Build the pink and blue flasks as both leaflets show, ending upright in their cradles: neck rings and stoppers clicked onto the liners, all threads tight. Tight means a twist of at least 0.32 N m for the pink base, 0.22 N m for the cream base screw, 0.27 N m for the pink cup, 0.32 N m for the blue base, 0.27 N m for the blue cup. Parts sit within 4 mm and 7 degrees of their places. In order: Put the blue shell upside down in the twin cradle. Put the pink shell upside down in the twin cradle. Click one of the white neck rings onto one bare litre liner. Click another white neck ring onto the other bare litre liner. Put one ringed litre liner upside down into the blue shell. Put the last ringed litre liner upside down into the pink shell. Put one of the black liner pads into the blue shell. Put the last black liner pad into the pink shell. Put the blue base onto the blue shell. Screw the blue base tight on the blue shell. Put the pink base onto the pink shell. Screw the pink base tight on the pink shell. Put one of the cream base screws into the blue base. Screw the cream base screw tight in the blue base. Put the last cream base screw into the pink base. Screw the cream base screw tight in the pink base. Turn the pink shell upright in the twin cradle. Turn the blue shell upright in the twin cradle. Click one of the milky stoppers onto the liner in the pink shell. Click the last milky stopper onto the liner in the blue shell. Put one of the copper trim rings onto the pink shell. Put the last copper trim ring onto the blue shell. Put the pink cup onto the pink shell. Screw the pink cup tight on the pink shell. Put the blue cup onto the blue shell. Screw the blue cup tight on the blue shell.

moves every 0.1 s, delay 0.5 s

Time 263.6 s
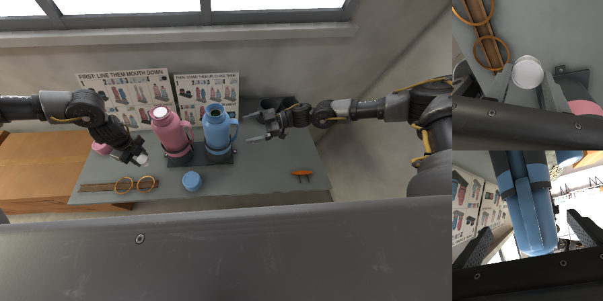C561 R520628346409541495504498400110e623560314 L407648321500600501536499593044e361548295

R546459504501502466500 L500441500e507453483
R544459504501501477500e482463490 L501440500e509453481
R540461503500500488500 L503440500e512455481
R531469502 L510442503499501500500e519454485
R521479502500500498500 L520447507499503500500e526456493
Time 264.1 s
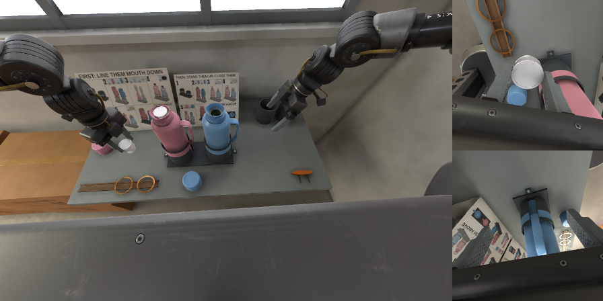C561 R544611347466594499500499400110e615521314 L407617321500600501536499593044e360527289

R510490501 L533464514500507501500e534466509
L545481519500509500500e539478523
L553494522500510500500e543487532
L556498523500511499500e544491533
L556500522500511500500e546494531
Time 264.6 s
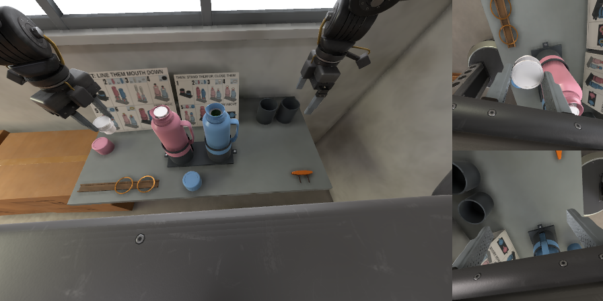C560 R565591349499600500499500400110e609503309 L409586322501600500537499593044e365504280

L557500521500511499500e548496529
L556503521501511499500
R500499500 L555505522501511499500
L554509522501510500500
L553513521500510500500
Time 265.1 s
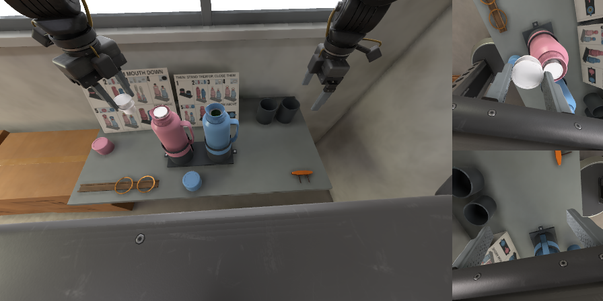C561 R567589349500600500499500400110e610502307 L431576330500600500550500586044e386492290

L552516520500511500500
L549517519501510499500
L541515516501508499500
L529512512501506500500
L514506507
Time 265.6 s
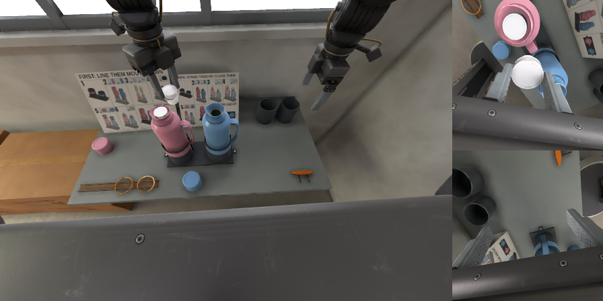C561 R567589349500600500499500400110e610502307 L460578342500600500566500575044e412492304

hold
L499499500500500499500
hold
L500500499
L505503494
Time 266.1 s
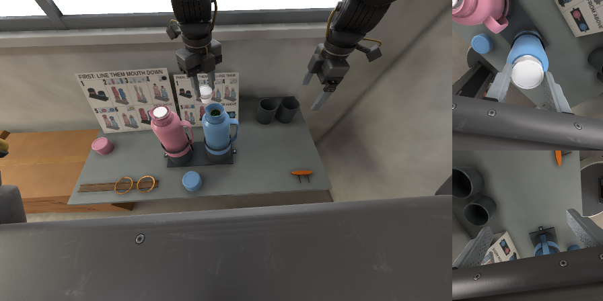C561 R567589349500600500499500400110e609502307 L483585350500600500577501564044e434498312

L510506487
L513512483
L512518483
L508521489
L503521496
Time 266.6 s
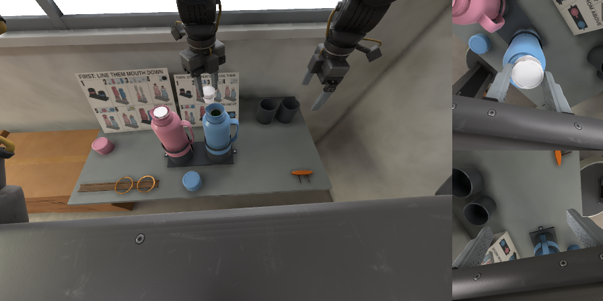C561 R567589349500600500499500400110e610502307 L484586351500600500578500563044e436499313

L500519500
L499516500500500500510
L499508499500500500508
hold
L500502499
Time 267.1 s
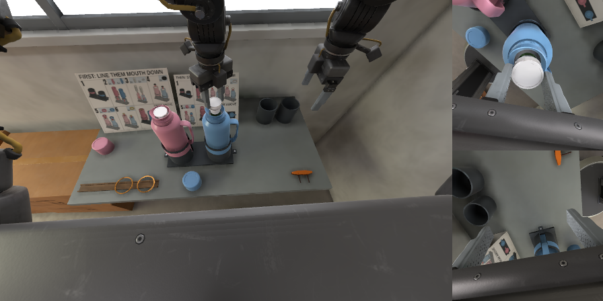C560 R567589349500600500499500400110e610502307 L489593344500600500578500563044e437502315

hold
hold
L500498500
L500495500
L500491500
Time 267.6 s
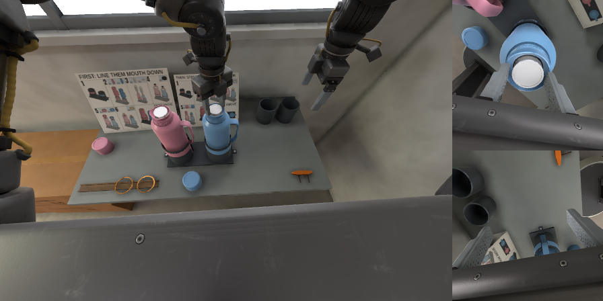C560 R567589349500600500499500400110e610502307 L489599344500600500577500563052e437506317

L500490499
hold
hold
hold
L500500501500500500460
L500500500500500500460
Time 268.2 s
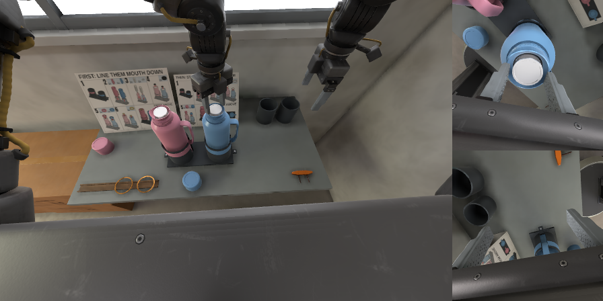C561 R567589349500600500499500400110e610502307 L489596344500600500578500563052e437505316

L500499500500500500460
hold
hold
hold
L500500500500500500460
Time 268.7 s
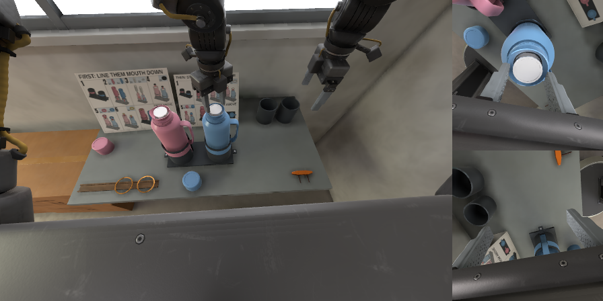C561 R567589349500600500499500400110e610502307 L489595344500600500578500563052e437504315

R500500500
hold
hold
hold
hold
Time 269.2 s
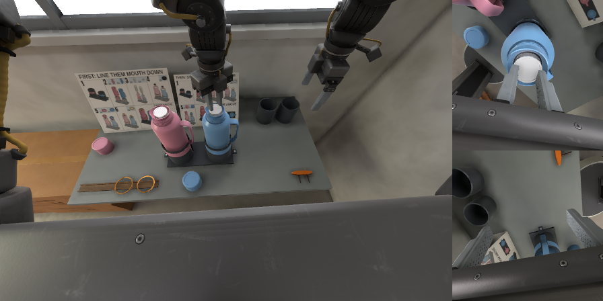C561 R567589349500600500499500400110e610502307 L489595344500600500578500563019e437504315

L500503499
L500507499
L499511500
L499512500
L500512500
L500517499
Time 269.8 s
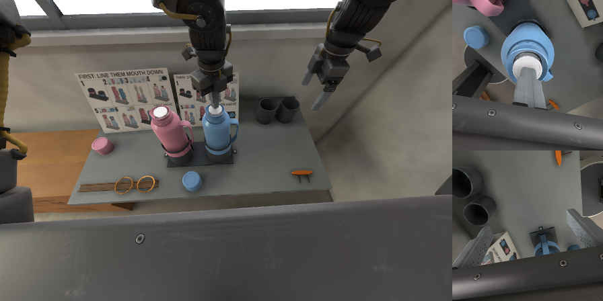C561 R567589349500600500499500400110e610502307 L489595344500600500578500563000e437504315

L500518500
hold
L499518501
hold
hold
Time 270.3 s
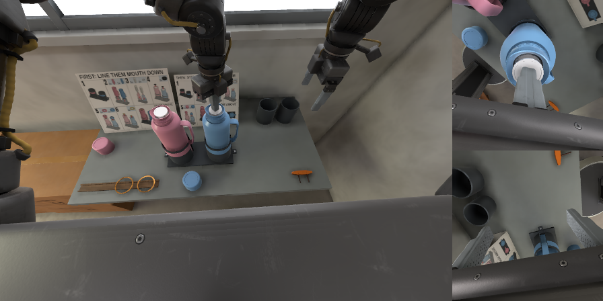C560 R567589349500600501499501400110e610502308 L489598345500600501577499563000e437506317

L499508500
L498497500499501500540
L497481500499499500540
L491466497499497500540
L475470488500490500540e473478487
L458484481500484500540e455486489
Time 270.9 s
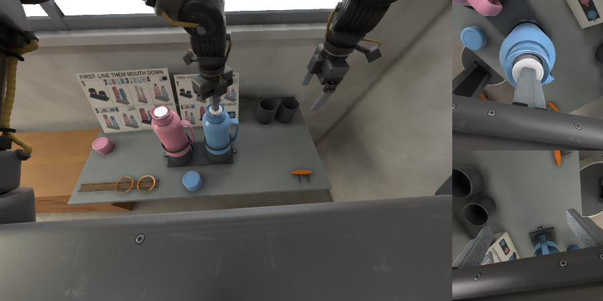C560 R567589349500600501499501400110e610502308 L489598345500600501577499563000e437506318

L447496479500480500540e446494490
L446500480500480500540e445498489
L446501479499479500540e445499486
L448500478499480500527
L447499477500479500500
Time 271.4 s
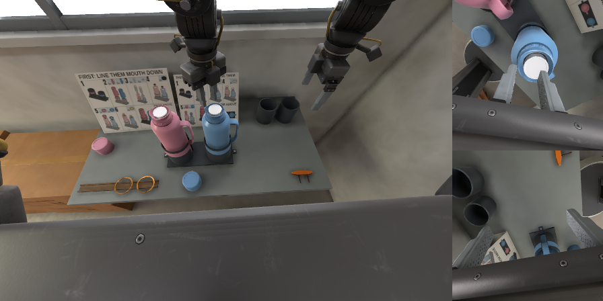C560 R567589349500600500499500400110e609502307 L482588341500600500571500570039e431499313

L447500478500480500500
L446501479499480500500
L447502479499480501500e454505471
L448505479499481501500e457507469
L450511479500483501500e458513470
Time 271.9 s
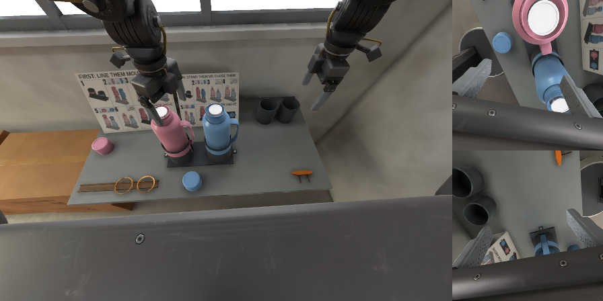C561 R567589349500600500499500400110e610502307 L455587330501600500542500591102e404497306

L454521481500486500500e460523476
L458531483500489500500e465527481
L464541486
L470547488500497501500
L474550489
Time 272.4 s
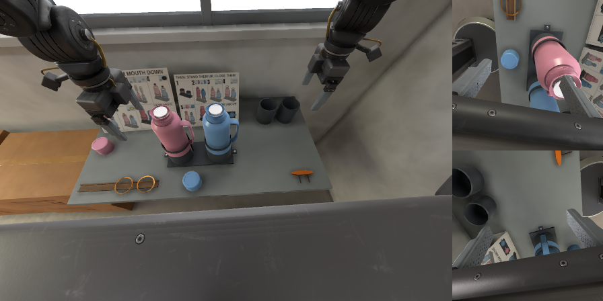C561 R567589349500600500499500400110e610502307 L428589319501600500508500600102e378500292

L476549490
L476549490e484534493
L475551490e483538490
L476551490500500500500e483542488
L476550489e483545484
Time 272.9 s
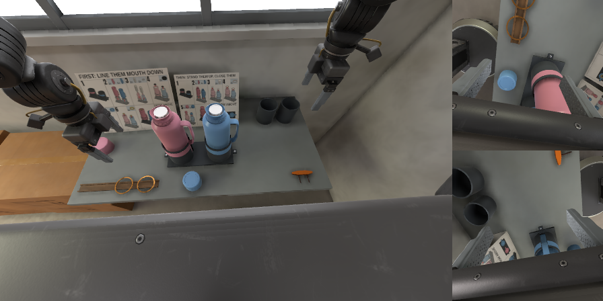C561 R567589349500600500499500400110e610502307 L409608312500600500494500600102e361515283

L476550490e485542482
L475550490e486542479
L475550490
L476549490
L480542492e495525485
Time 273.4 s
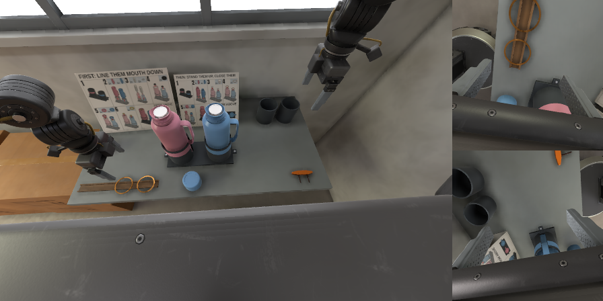C561 R567589349500600500499500400110e610502307 L396634306500600500494500600102e351535279

L484533494
L491519497
hold
hold
hold
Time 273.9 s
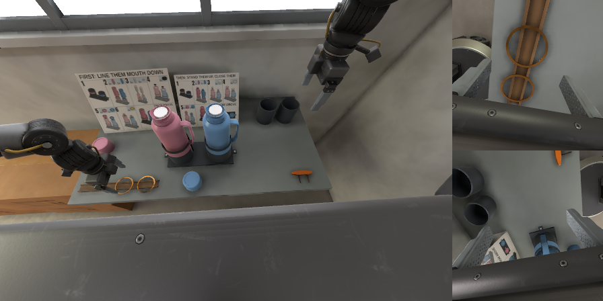C561 R567589349500600500499500400110e610502307 L384660301500600499494501600102e346555270

hold
L500508500
L501516500
L501520500
L501518500
